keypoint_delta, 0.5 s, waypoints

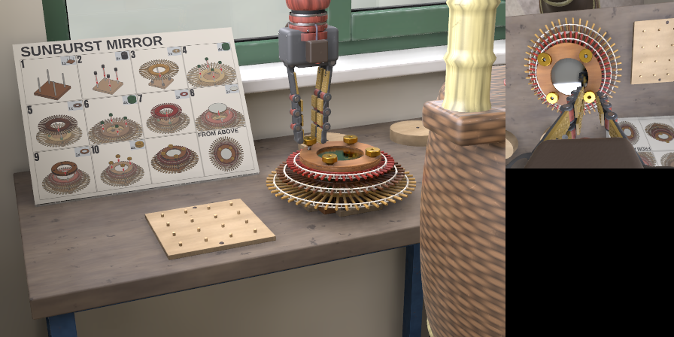R 87 356 1197, 0 100 0, -95 0 -31, 23. Camera 474, -1 33 94, 100 3 0

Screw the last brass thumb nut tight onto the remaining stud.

R500504500494501499505501503
